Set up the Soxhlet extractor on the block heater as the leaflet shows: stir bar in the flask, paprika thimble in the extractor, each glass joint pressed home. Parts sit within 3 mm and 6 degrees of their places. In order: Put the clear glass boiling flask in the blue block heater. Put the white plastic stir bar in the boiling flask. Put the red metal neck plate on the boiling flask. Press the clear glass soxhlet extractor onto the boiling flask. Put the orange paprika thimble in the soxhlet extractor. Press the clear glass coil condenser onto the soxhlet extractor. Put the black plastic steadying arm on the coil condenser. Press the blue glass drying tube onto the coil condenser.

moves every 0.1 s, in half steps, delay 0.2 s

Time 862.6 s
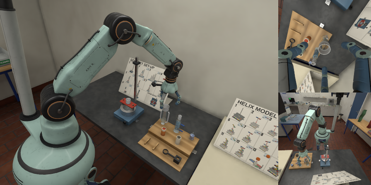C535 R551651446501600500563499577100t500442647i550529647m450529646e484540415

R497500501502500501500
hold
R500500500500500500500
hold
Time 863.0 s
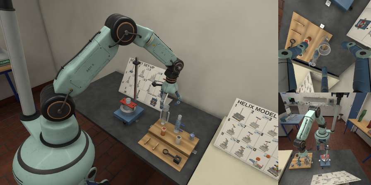C535 R551651446500600501563499577100t500442647i550529647m450529646e485541415

hold
R500510500t500507500i496498500m504497500
R500520500t500514500i490494500m511494500
R501534498m511494500
R501542498t500507500i490494500m511494500
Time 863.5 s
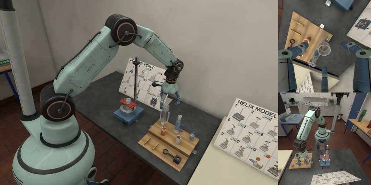C535 R551653446500600500563500577095t500446647i549528647m452528646e486541415

R501538498t500511500i490494500m510494500
R500526500t500511500i490494500m510494500
Rt500512500i489494500m510494500
R500502500t500513500i489494500m510494500
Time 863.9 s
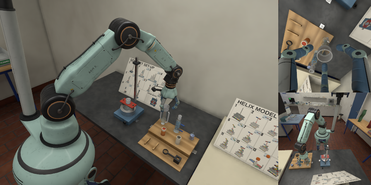C535 R551661446500600500563500577066t500460647i536521647m465521646e488545416

Rt500513500i489494500m510494500
Rt500504499i496497499m504498499
R500500500t500513495i483490493m517490493
Rt500524487i469482481m530483482
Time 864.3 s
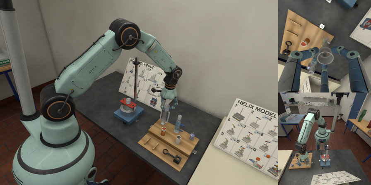C535 R551661446500600500563500577039t500474647i525515647m476514647e489546417

R500492500t500532482i461478472m537479473
R500480500t500528484i464480475m534481476
R500464500t500521490i471483482m528485484
R500456500t500519491i472483483m527486485
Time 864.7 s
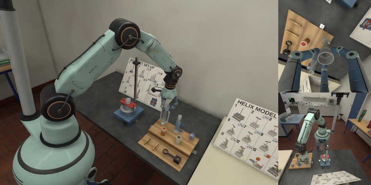C535 R551660446500600500563500577034t500477645i523514646m477512645e489545417

R500462500t500522489i469481480m531484482
R500474500t500526486i465479476m534483478
R500488500t500528484i462478472m537481474
hold
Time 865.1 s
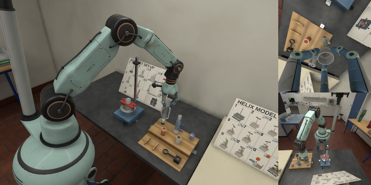C535 R551652446501600500563499577035t500477645i523514646m477512645e486542415

hold
R489494503
R475488506
R454478510
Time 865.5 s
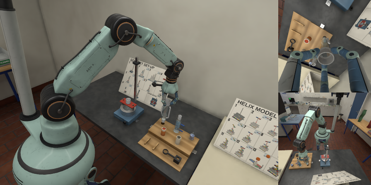C535 R551651446500600500563500577034t500477645i523514646m478512645e485541415

R432470515500498500500
R417460522
R409456527500498500500
R409454531
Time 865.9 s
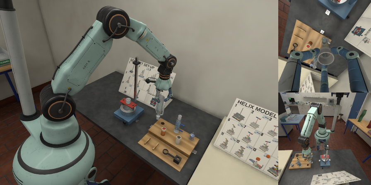C535 R539646448501600501563499578034t500477645i523514646m478512645e478535414

R409452534502498501500
R410452537i462477472m537482474
R410452541
R412452545500498500500
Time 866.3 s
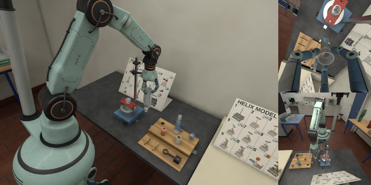C535 R519636455502600501562498579034t500477645i523514646m478512645e463525412

R415452547
R425456546502498501500
R438462540
R459472529
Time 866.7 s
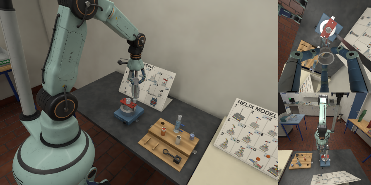C535 R500626465503600502561497579034t500477645i524514646m478513645e451519409

R475484518
R489494510
R497496505
R499498502
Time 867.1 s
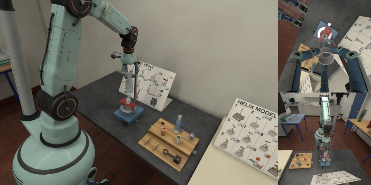C535 R492621470502600502560497580034t500477645i524514646m478513645e446517407

hold
Rt500527485i462478471m538483474
hold
hold
R501508498503500499500
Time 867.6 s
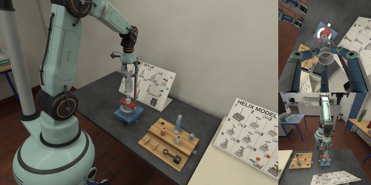C535 R492621470502600502561497580034t500477645i524514646m478513645e446517407

R501518498
R501524498
R500528500
R500530500
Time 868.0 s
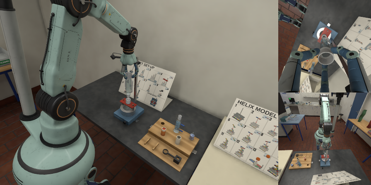C535 R492623470502600503561496580034t500477645i524514646m478513645e446517407

R498530499
R500530500501502498500
R500530500
R500526500500500500500
